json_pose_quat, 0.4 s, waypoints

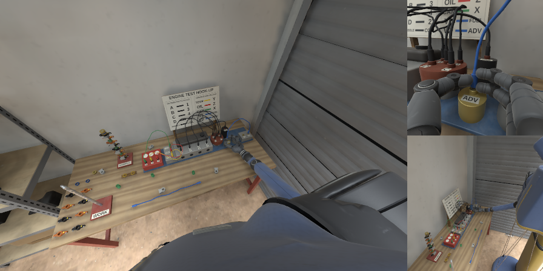R 803 -492 75, 97 26 0, 26 -97 -1, 5, tips 0 -16 160, 15 10 161, -15 13 160. Base. Camera 126 -33 1011, 62 -21 -75, -33 -94 0
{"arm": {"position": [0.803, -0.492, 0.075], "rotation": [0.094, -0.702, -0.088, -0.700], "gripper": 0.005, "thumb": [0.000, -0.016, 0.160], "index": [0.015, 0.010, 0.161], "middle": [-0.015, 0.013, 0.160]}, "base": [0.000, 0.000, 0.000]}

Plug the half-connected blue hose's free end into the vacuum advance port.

{"arm": {"position": [0.802, -0.491, 0.074], "rotation": [0.093, -0.703, -0.089, -0.700], "gripper": 0.006, "thumb": [0.000, -0.018, 0.160], "index": [0.015, 0.011, 0.161], "middle": [-0.015, 0.014, 0.160]}}
